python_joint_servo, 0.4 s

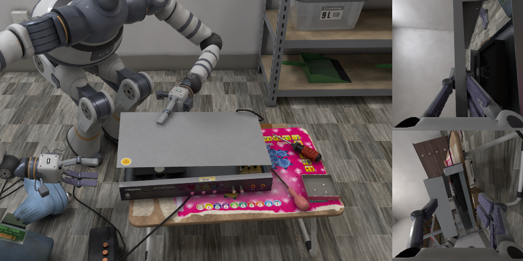R joints 152 81 10 103 47 -54 116, 430 -290 334, 61 77 -19, -33 4 -94, 85. L joints 80 42 111 116 -47 -3 5, 470 -55 407, 35 -93 -4, -7 1 -100, 3. Torso joints 15. Camera 1240 -697 1133, -55 57 -61, 72 70 0
right.servo_j([2.647, 1.421, 0.181, 1.802, 0.813, -0.946, 2.019])
right.gripper.move(0.085)
left.servo_j([1.388, 0.739, 1.942, 2.018, -0.824, -0.058, 0.086])
left.gripper.move(0.003)
torso.move(0.015)

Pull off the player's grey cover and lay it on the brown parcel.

right.servo_j([2.574, 1.735, 0.432, 1.763, 0.360, -0.932, 2.354])
left.servo_j([1.658, 0.573, 1.775, 1.948, -0.785, 0.100, 0.116])
left.gripper.move(0.000)
torso.move(0.017)
